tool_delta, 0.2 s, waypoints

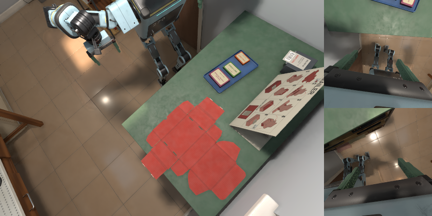R -384 660 525, 0 100 0, -84 0 -55, 110. L 137 666 813, 0 100 0, -84 0 -55, 110. Base. Camera 966, -16 93 33, 99 16 0

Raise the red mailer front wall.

R500502500500500500500 L500501500500500500500 B506482502
